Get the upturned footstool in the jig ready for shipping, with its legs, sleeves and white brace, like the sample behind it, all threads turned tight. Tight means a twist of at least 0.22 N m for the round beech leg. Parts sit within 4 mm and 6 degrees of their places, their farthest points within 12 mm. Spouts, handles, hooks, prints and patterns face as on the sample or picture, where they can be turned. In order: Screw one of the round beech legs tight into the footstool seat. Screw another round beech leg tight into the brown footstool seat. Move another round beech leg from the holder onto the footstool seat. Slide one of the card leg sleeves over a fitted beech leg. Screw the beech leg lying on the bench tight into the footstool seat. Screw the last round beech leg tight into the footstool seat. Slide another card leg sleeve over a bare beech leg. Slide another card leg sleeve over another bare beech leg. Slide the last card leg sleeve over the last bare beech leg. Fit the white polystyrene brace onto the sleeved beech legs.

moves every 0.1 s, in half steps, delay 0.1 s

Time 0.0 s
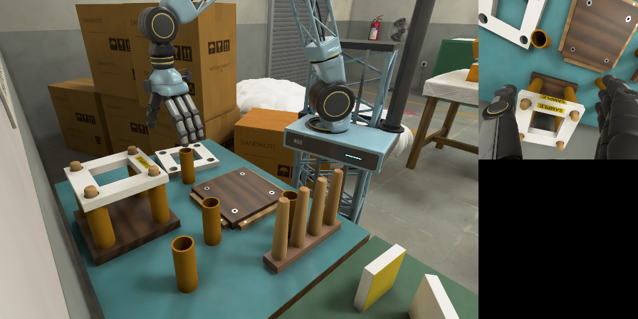C527 R449575444500600500579500439152t500408676i530590678m500590678r470590678e537452496

hold
Ri500503499r500503499
Ri500513494r500513494
Ri500520490r500520490
Ri500527483r500527483
Ri500521485r500521485
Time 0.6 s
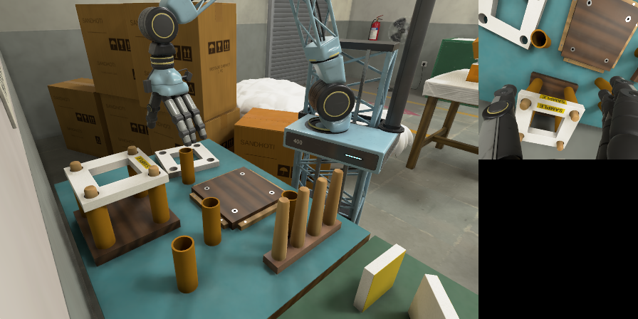C527 R449575444500600500579500439152t500408676i530606671m500590678r470606671e537452496

Ri500514489r500514489
Ri500507494r500507494
hold
hold
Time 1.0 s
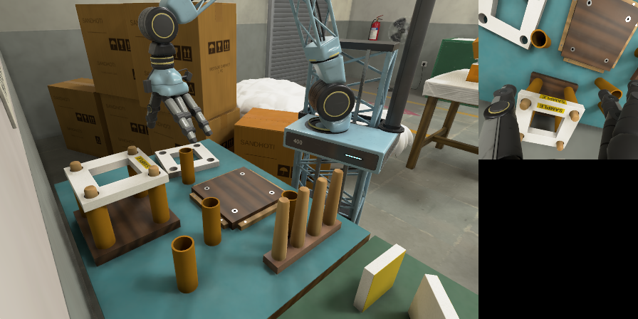C527 R449575444500600500579500439152t500407676i530624658m500590678r470624658e537452496

R511500490500506500500t500504500m500497500
R526500477500514500500t500507500m500493500
R549498456500526500500t500510500m500490500
R569498439499540498500t500510499m500490499
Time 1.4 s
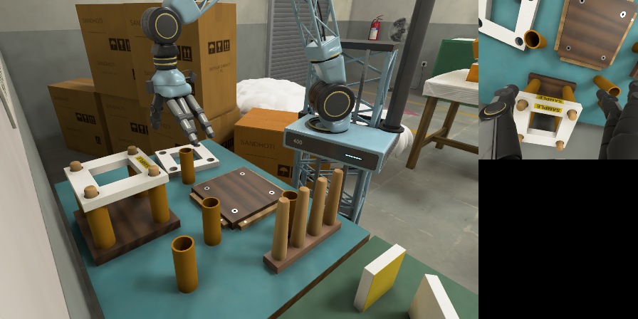C527 R453575440500600500575500433148t500413676i530624657m500584679r470624657e539452495

R582496425497548499500t500510499m500490499
R588498422497552499500t500508500m500490500
R588498422497552499500t500507500m500490500
R588498422496552497500t500506500m500489500
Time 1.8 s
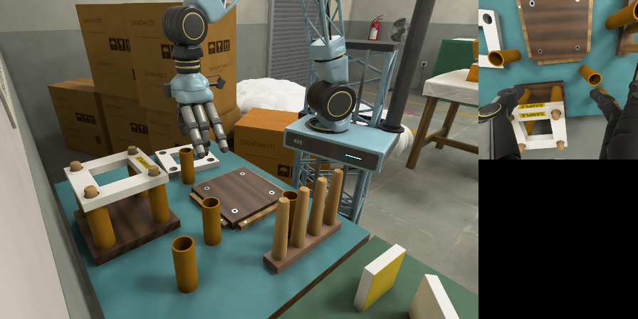C527 R470575424500600499546499411124t500424676i530624657m500571678r470624657e547449490

R590498421496552497500t500507500m500489500
R590498421496552497500t500507500m500489500
R590498421497552499500t500508500m500489500
R588498422497552499500t500508500m500489500
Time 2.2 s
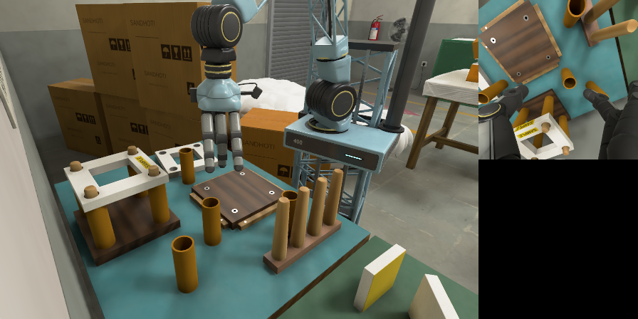C527 R490574407500600497508497400103t500431676i530625657m500558678r470624657e555448486

R586498423497552499500t500509499m500489500
R584498424497552499500t500509499m500489500
R584498424497550499500t500509500m500488500
R584498424496550500500t500509500m500488500
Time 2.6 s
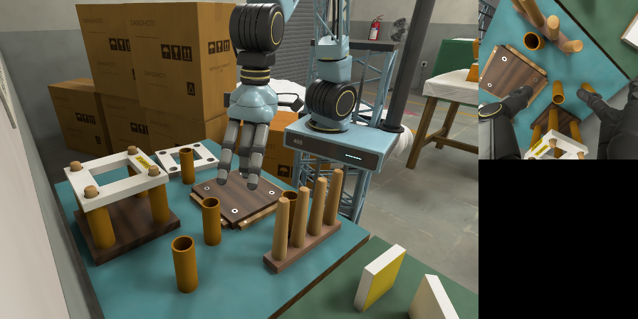C527 R511574388498600496465496407077t500442676i530625657m500543678r470624657e560448480

R576500433496544500500t500509500m500488500
R556500452497532499500t500510500m500495500
R532498472499518498500t500511500m500496500
R512498489t500512500m500498500
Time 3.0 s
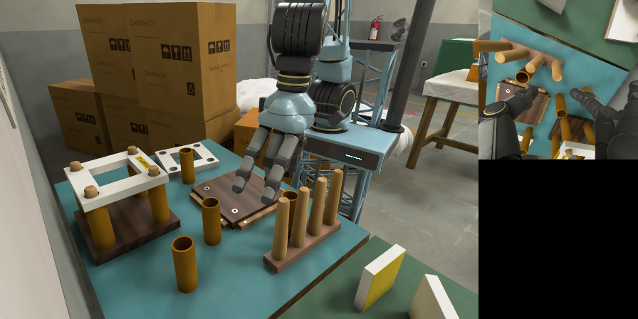C527 R523574378496600496443494418058t500451676i530625657m500533678r470624657e561448476

Rt500512500
Rt500501500m500498500
Rt500506499i500497503m500487497r500497503
R500500500t500502500i500501500m500499500r500501500
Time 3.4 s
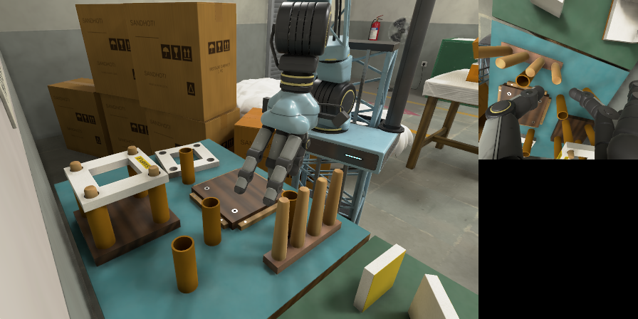C527 R524574377497600495442494419044t500461676i530624657m500528677r470624657e561448476

Rt500505500m500503501
R499500498t500504500i500501499r500501499
R498500496 B499500500
R495500494m500501500 B497500500
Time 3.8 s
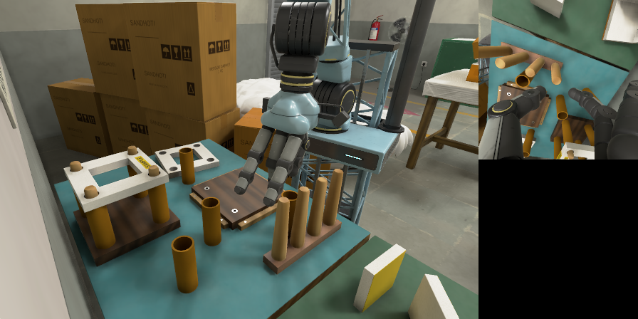C527 R524574377497600495442494419041t500465676i530624658m500530678r470624658e561448475

R494500492i500502498r500502498 B495500500
R493500490 B493500500
R489500488 B491500500
R487498484 B490500500
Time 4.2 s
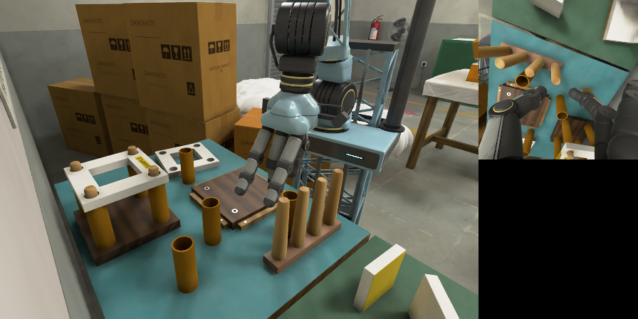C527 R524574377497600495442494418041t500466676i530623659m500531678r470623659e560449475

R486498482e479506491 B488500500
R484500482 B487500500
R483500480 B486500500
R482500475 B485500500
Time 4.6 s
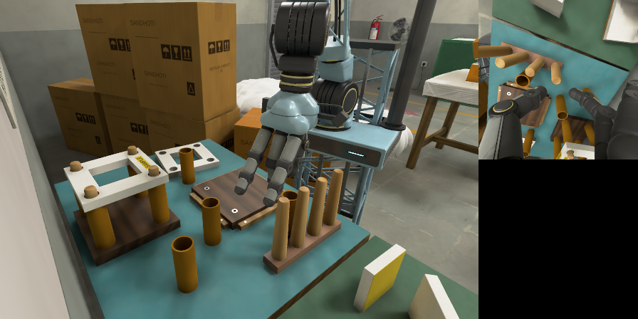C527 R524574377497600495442494419041t500466676i530623659m500531678r470623659e559450477

R482502474 B484500500
R481500476 B484500500
R479500477 B484500500
R480500474 B484500500
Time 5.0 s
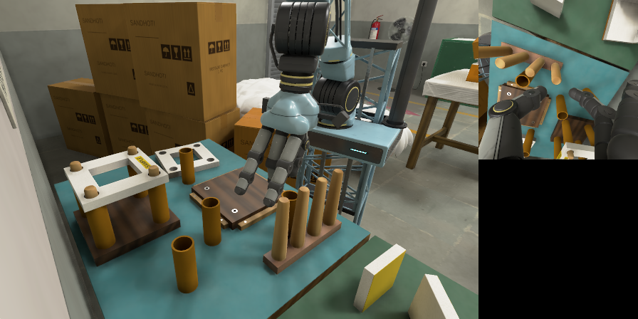C527 R524574377497600495442494419041t500466676i530623659m500531678r470623659e559453478

R480500474 B484500500
R481500476 B484500501
R481498476 B485500501
R484500479 B486500500
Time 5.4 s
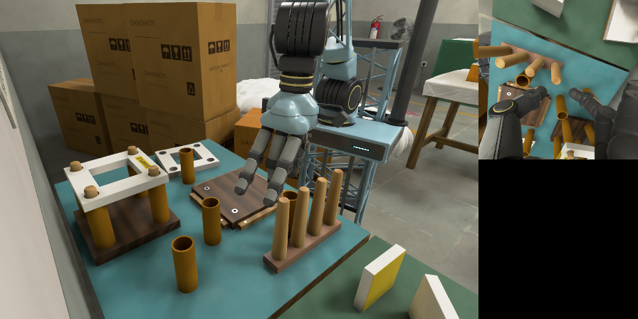C527 R524574377497600495442495418041t500466676i530623659m500531678r470623659e560455479

R484500479 B487500500
R486500482 B488500500
R487500484 B490500500
R489502488 B491500500
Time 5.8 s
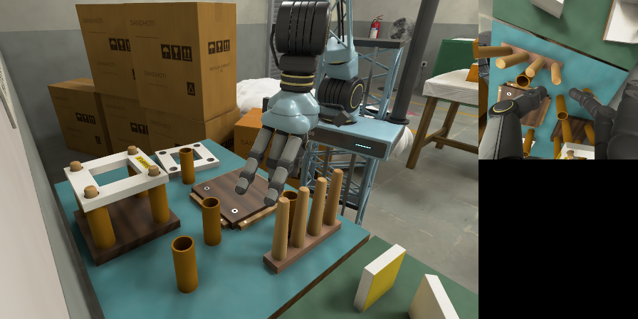C527 R524574377497600495442494418041t500466676i530623659m500531678r470623659e560457480

R491500487 B493500500
R494498492 B494500500
R495500496
B498500500
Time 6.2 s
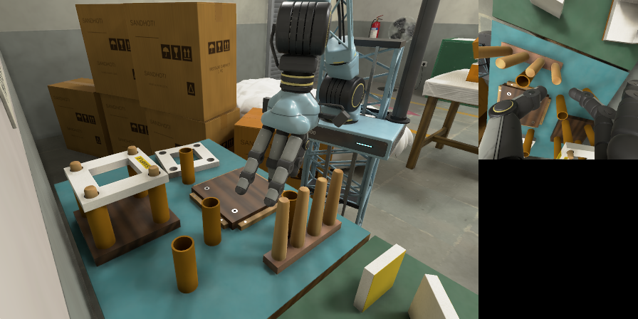C527 R524574377497600495442494418041t500466676i530623659m500531678r470623659e561459481

R499500498
hold
hold
hold
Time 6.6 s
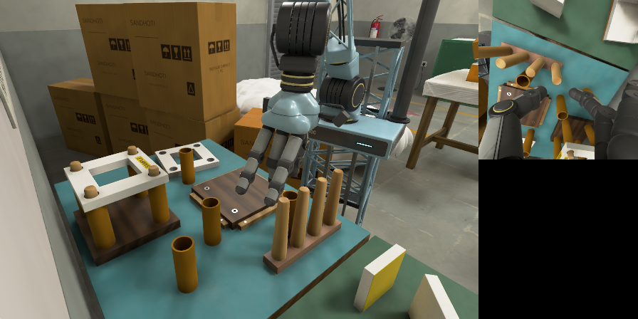C527 R524574377497600495442494418041t500466676i530623659m500531678r470623659e561459481

hold
hold
R500502500e496490497
Re495484494
Re493478490
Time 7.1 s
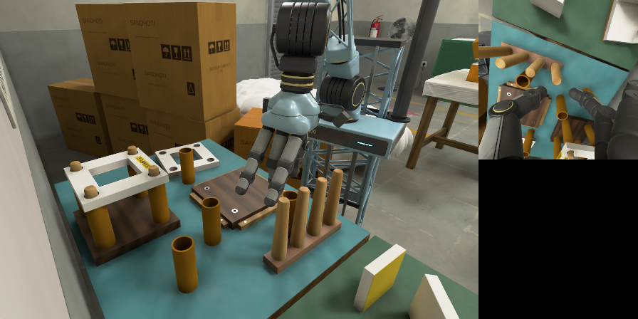C527 R524574377497600495442494418041t500466676i530623659m500531678r470623659e560457480

Re493476490
Re492472489
Re489470488
Re489470488
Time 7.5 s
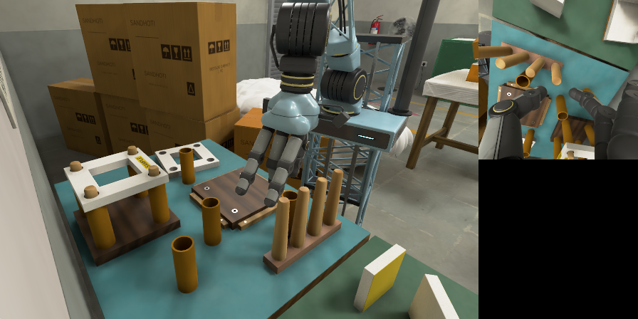C527 R524574377497600495442494418041t500466676i530623659m500531678r470623659e559453479

Re489470488
Re491470487
Re491470487
Re491474487
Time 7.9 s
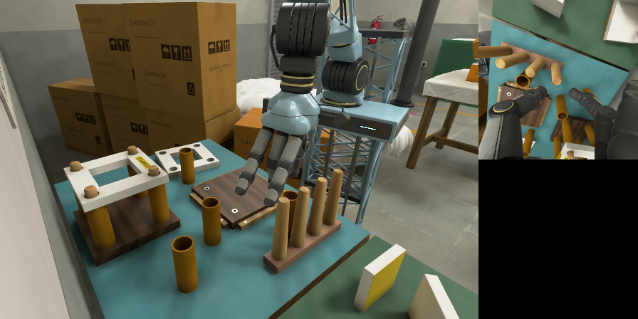C527 R524574377497600495442494418041t500466676i530623659m500531678r470623659e557447476

R500500500e492478489
Re494482492
Re495486494
R498498501
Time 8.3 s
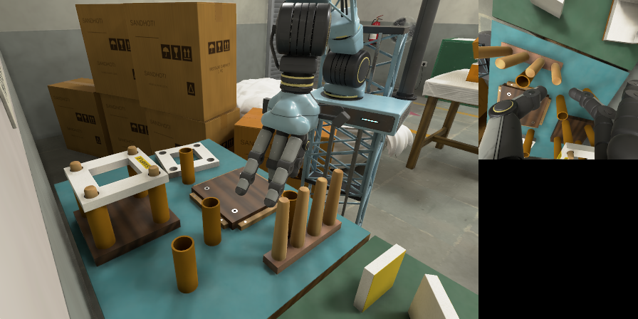C527 R524574377497600495442494418041t500466676i530623659m500531678r470623659e555442473

hold
hold
hold
hold
R503508501500486500500
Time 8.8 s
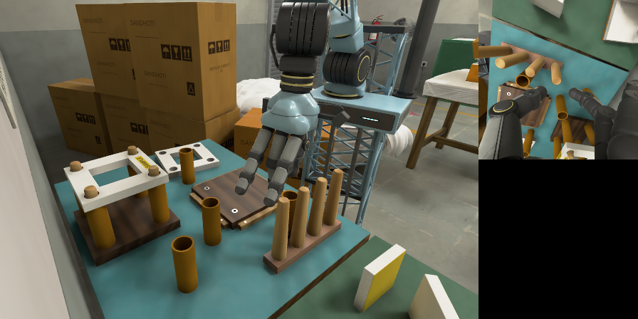C527 R524574377497600495442494418041t500466676i530623659m500531678r470623659e554441473

R503518501500470500500
R501524502500448500500
R498522501498432501500
R501522502498440501500
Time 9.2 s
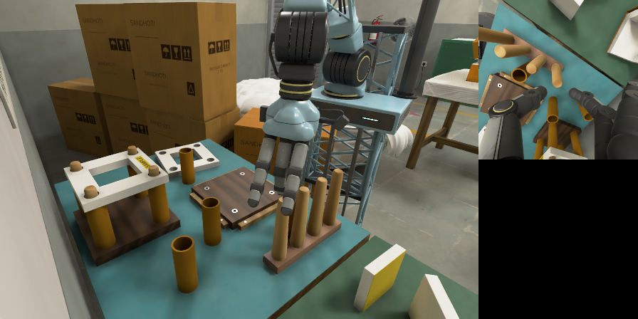C527 R524578377498600494475494403041t500466676i530623659m500531678r470623659e549443473

R501520502500460500500
R500512500500480500500
hold
R501500502
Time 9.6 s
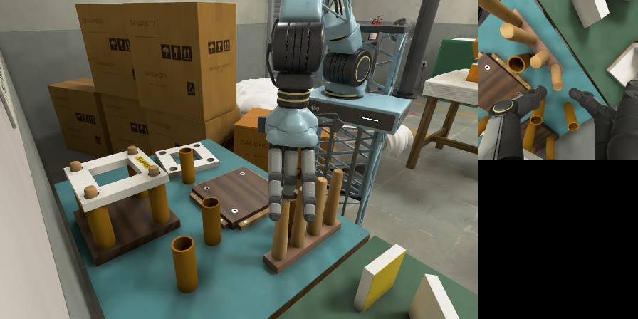C527 R524581377499600494495494400041t500466676i530623659m500531678r470623659e546445474

hold
R500502500
R499514498
R497530499501500497500
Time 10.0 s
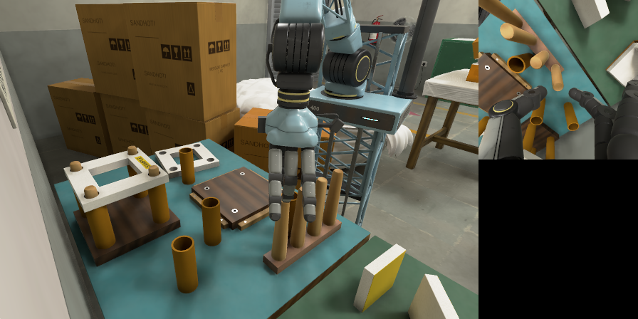C527 R525582377499600494494494400041t500466676i530623659m500531678r470623659e546445474

R497542499
R499544498t500501500i500502498m500498500r500502498
R502534499t500505500m500494500
R502524499t500508500m500491500
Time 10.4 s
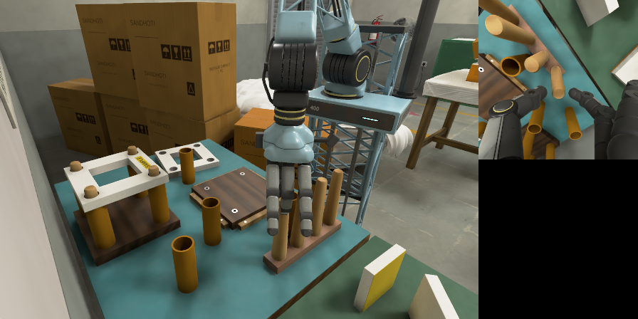C527 R524591377501600494494494400040t500467676i530622659m500530678r470622659e543448470

R498512501t500511500m500489500
R498504501t500510500m500494500
R500500500t500505500m500499500
Rt500503499i500502498m500491497r500502498
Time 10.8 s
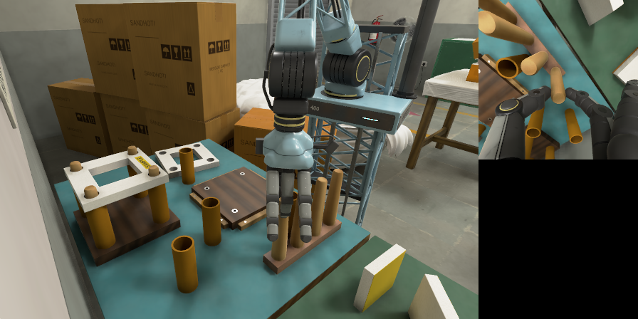C527 R524593377500600494494494400024t500476676i530622660m500523679r470622660e542450468

Rt500507497i500498501m500481493r500498501
Rt500512495i500494505m500475490r500494505
R500498500i500493506r500493506
R500482500t500515495i500494504m500477491r500494504
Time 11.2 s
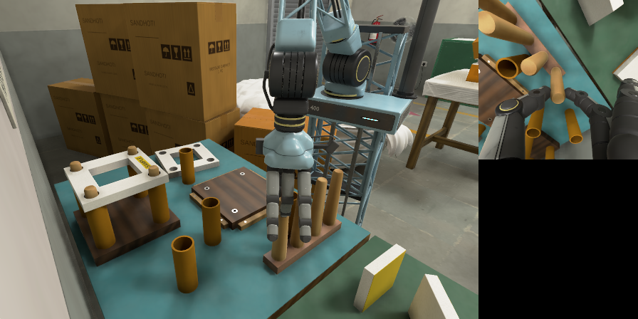C527 R524593377500600494494494400021t500475676i530615665m500520678r470615665e542450468

R498464501i500495503r500495503
R492446511500488500500i500495503r500495503
R485440524500472500500i500493505r500493505e493476547
R471456544500452500500i500492505r500492505e476482558
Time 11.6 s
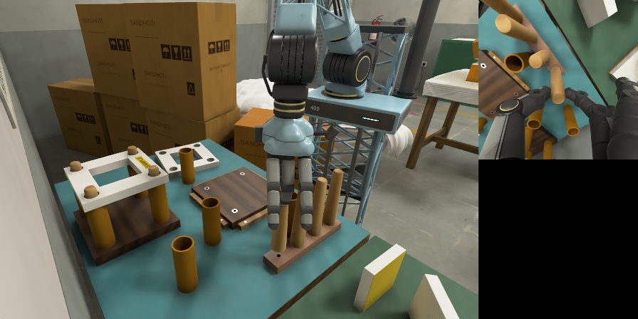C527 R523584378501600494501494400021t500476676i530609669m500520678r470609669e543447472

R457478564500436500500i500495503r500495503e462490565
R450492572500428500500i500501499r500501499
R447496575500424500500i500500499r500500499
R448498577502424499500i500498501r500498501
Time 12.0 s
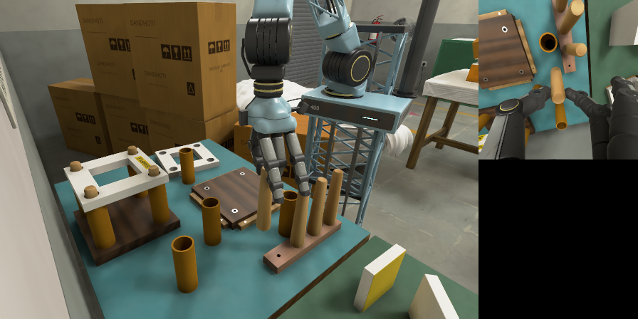C527 R513580394503600494553494416021t500476676i530604672m500520678r470604672e534444490

R448498577502424499500i500496502r500496502
R447498575500424500500i500495502r500495502
R448496577500424500500
R447498580502424499500i500496501r500496501e458518574
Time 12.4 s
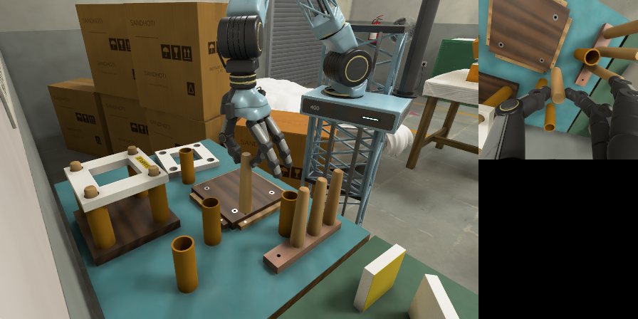C527 R503579408505600497588494452021t500476676i530599675m500520678r470599675e528445501

R444498579502422499500i500496501r500496501
R443498580500422500500
R447496580500422500500
R449496579500422500500
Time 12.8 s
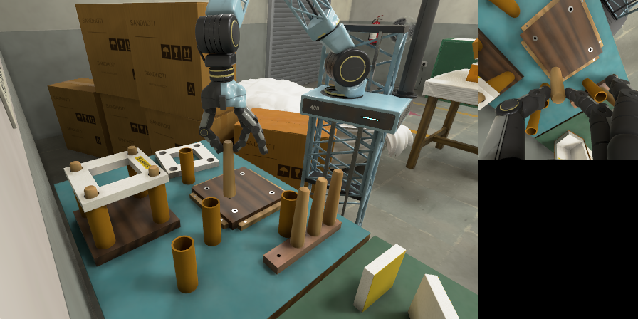C527 R491579426506600500599494509021t500476676i530594676m500520678r470594676e520449517

R447498580502422499500
R446498578502424499500e474528575
R456498566500436500500
R468498551500454500500
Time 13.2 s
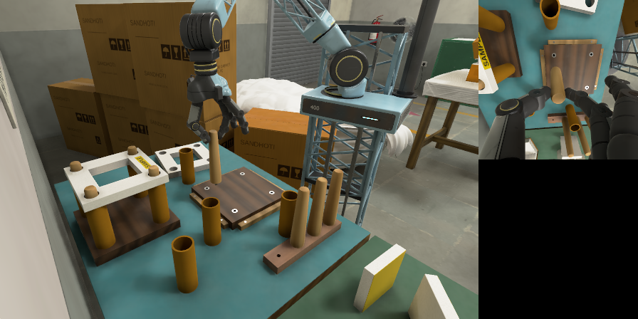C527 R479578443506600504579493561021t500476676i530594676m500520678r470594676e514454534

R483500527501476502500
R495500507501492502500
hold
hold
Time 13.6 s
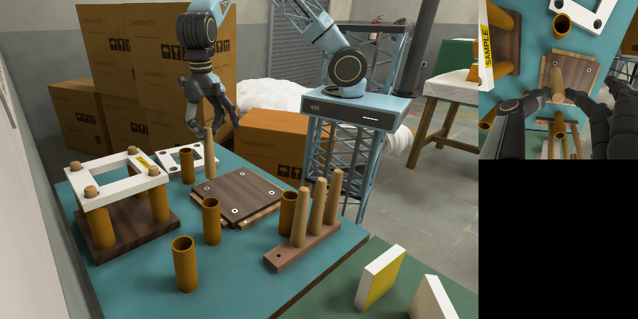C527 R476578448504600504568494573021t500476676i530594676m500520678r470594676e513457540

hold
R499498498
hold
hold
hold
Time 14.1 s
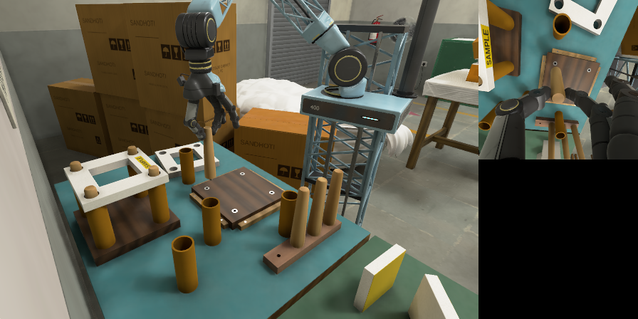C527 R476578447504600505568494573021t500476676i530594676m500520678r470594676e513457540

R493512508
R482524514
R481534515500498500500
R486536512
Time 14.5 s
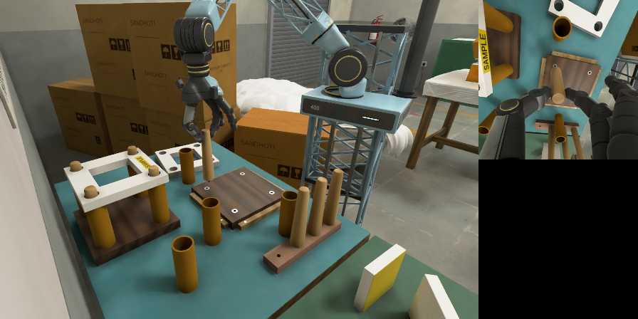C527 R473582449504600505568494573021t500476676i530594676m500520678r470594676e511458540

R494530505
R498520501
R500516500
R501516502
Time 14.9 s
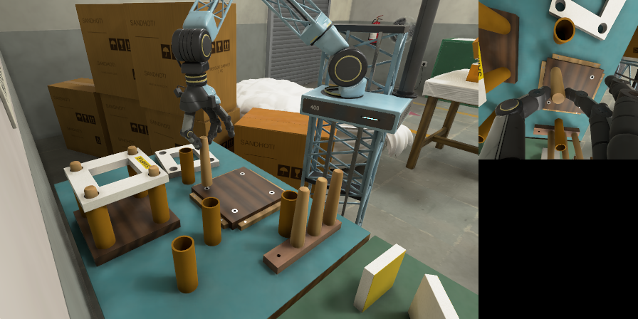C527 R472588450504600505567494574021t500476676i530594676m500520678r470594676e508462540

R501516502
R500514500
R500508500
R500502500
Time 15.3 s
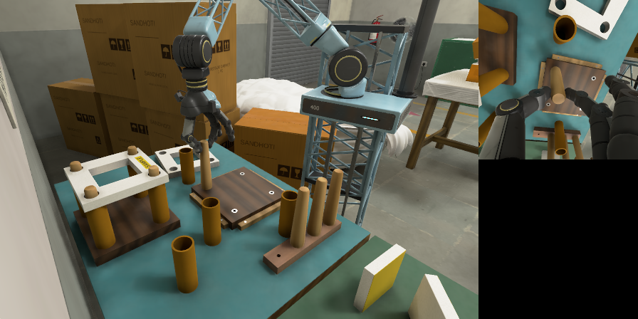C527 R472591451504600505567494574021t500476676i530594676m500520678r470594676e507463540

hold
hold
R503502501500520500500t500513495m500479492
R503500501500542500500t500512496m500481493e510488493
R503500501500568500500t500511496m500482493
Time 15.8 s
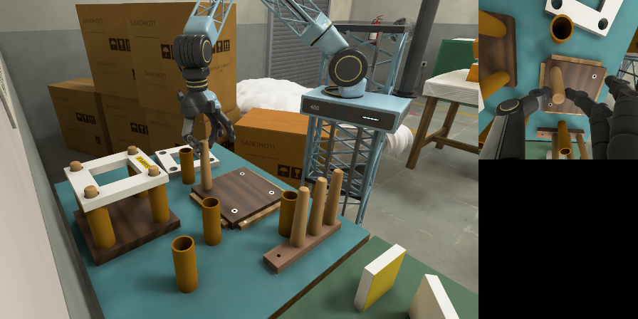C527 R472591451504600504574494567021t500476676i530594676m500520678r470594676e508462539

R503500501500588500500t500510496m500483494
R503500501500598500500m500484494
R503500501500600500500
R503500501500600500500m500485495e529470473
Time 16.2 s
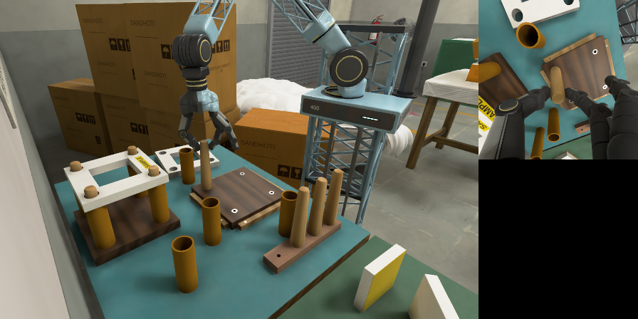C527 R472591451506600500600494507022t500475676i530594676m500520678r470594676e513456535

R503500501500600500500t500510497
R503500501499598498500
R503500501499598498500
R503500501500598500500
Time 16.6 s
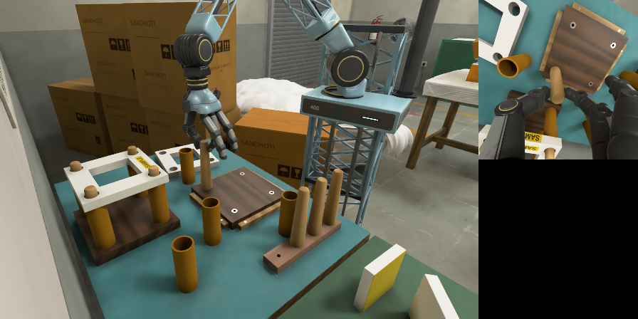C527 R472591451505600496578494438022t500475676i530594676m500520678r470594676e519449528

R504500500500598500500
R504500500500596500500
R503500501500596500500
R502500499502594499500
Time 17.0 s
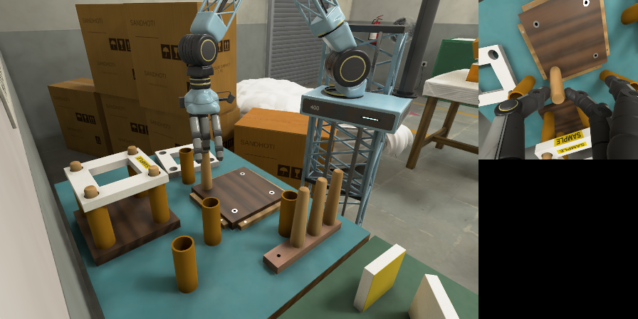C527 R472591451501600494516494402022t500475676i530594676m500520678r470594676e527443520

R504500498502594499500m500486495e527486461
R504500498500592500500
R504500498500590500500
R504500498500590500500
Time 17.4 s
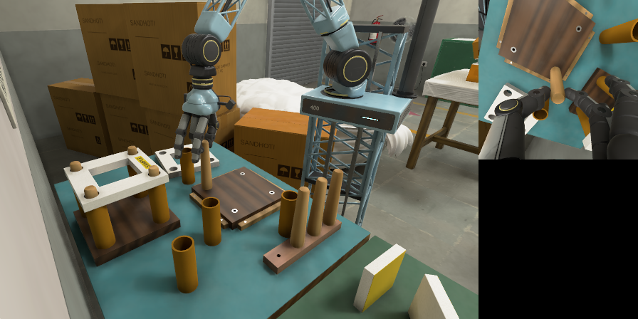C527 R472591451497600495449494414022t500475676i530594676m500520678r470594676e533440511

R504500498500590500500
R504500498500588500500
R501500497500588500500
R501500497502590499500
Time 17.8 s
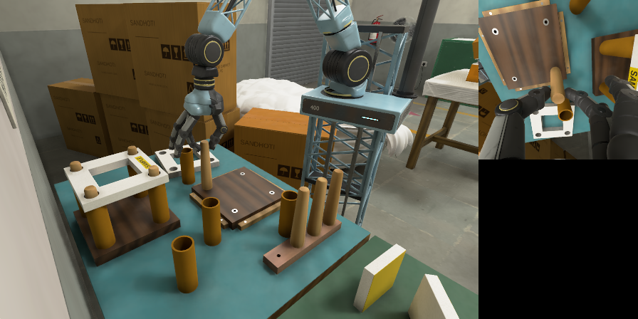C527 R472591451494600498404494473022t500475676i530594676m500520678r470594676e540438499

R501500497502590499500
R501500497501592502500
R501500497501594502500
R501500497500594500500e513506461
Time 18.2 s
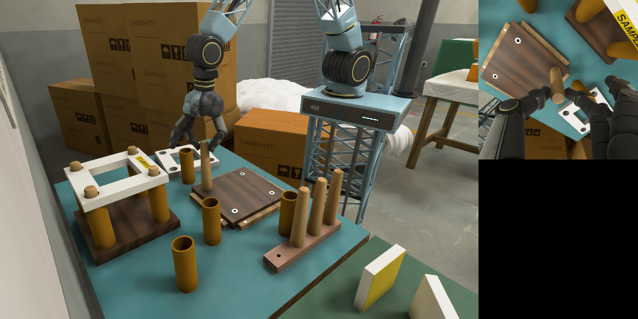C527 R472591451494600502409494541022t500475676i530594676m500520678r470594676e545438490

R501500497502592499500
R502500499502594499500
R501500497500596500500
R499500498500598500500
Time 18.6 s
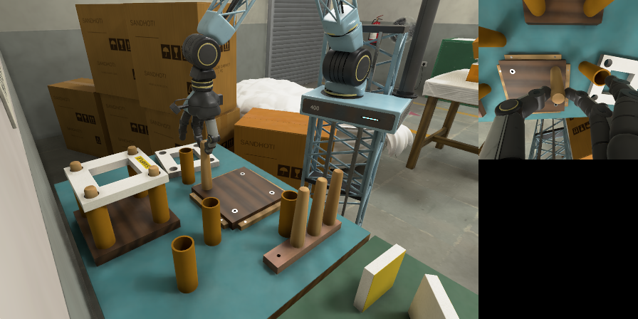C527 R472591451497600505450494586022t500476676i530594676m500521679r470594676e547439484

R500500500500600500500
R500500500500592500500e507510471
R500500500500574500500
R500500500500548500500t500505498m500491497
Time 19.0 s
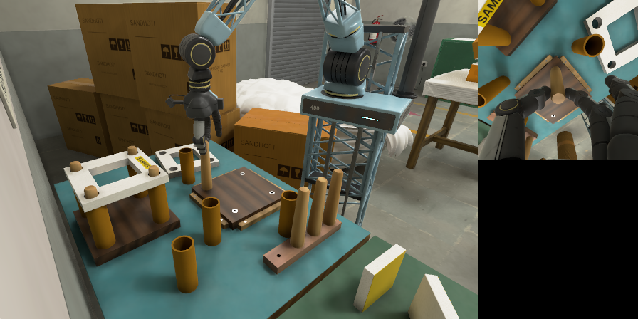C527 R472591451501600506518494598022t500475676i530594676m500520678r470594676e549441476

R502500499502518499500t500501500m500499500
R502500499500494500500t500499500m500501500
R500500500500478500500
R500500500500458500500t500499500m500500499
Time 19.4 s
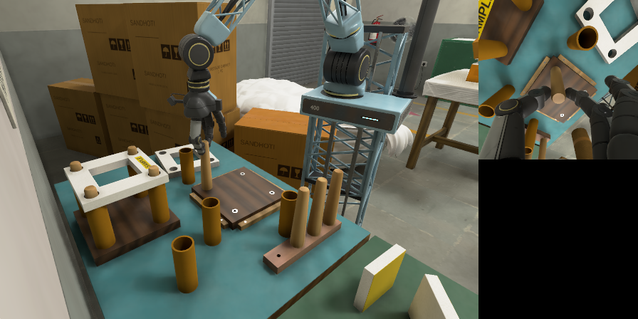C527 R472591451502600506527494596025t500474676i530594676m500522679r470594676e550442474

R500502500500428500500t500499500m500501500
R501500502500406500500t500495500i500504498m500505500r500504498
R501498502500402500500t500493500i500514493m500508500r500514493
R503500501500402500500i500522488m500506499r500522488e484488542
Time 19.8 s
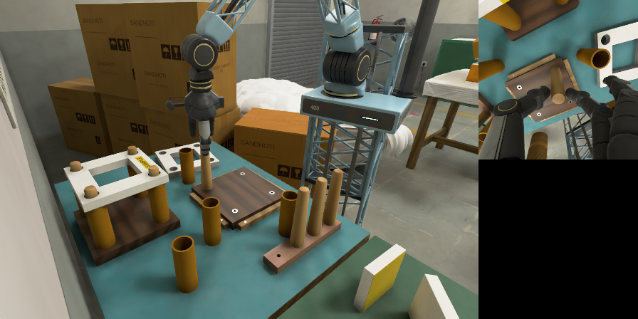C527 R472591451498600506463494593033t500470676i530599674m500527679r470599674e548440480

R502500499500404500500t500498500i500518489m500503499r500518489
R498498501500406500500i500513491r500513491
R500500500499408498500i500510492r500510492
R503502501499408498500m500499500
